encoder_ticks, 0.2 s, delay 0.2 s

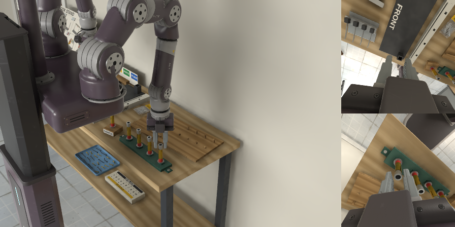R joints -13 45 47 100 -1 -12 141, 300 -132 849, 0 0 -100, -79 61 0, 24. L joints 42 21 49 89 0 21 -22, 320 421 982, 0 0 -100, 34 -94 0, 27. Torso joints 851. Base. Camera -435 -1180 1749, 51 69 -52, 80 -60 0
1899,2561,2588,3185,2042,1907,3653,24,2524,2281,2606,3063,2046,2292,1799,27,851,0,0,2048

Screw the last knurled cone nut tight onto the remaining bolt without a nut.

1903,2552,2600,3177,2032,1911,3096,24,2524,2281,2606,3063,2046,2292,1799,27,851,0,0,2048
